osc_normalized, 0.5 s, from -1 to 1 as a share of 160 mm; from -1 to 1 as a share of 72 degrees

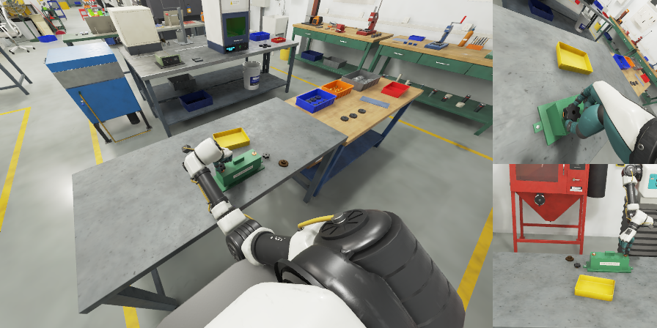R 551 -257 122, 0 0 -100, 68 -74 0, 18, tips 14 24 124, 15 69 125, 6 45 63, -10 43 56, -22 42 51. Base. Head -36 47. Camera 56 -49 709, 55 -39 -74, -58 -81 0

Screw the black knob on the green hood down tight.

[0.000, 0.000, 0.000, 0.000, 0.000, 0.000, 0.27, 0.008, -0.058, 0.001, -0.004, 0.071, 0.000, 0.000, -0.007, 0.062, 0.001, -0.017, 0.033, 0.003, -0.015, 0.033, 0.000, 0.000, 0.000, 0.000, 0.000]
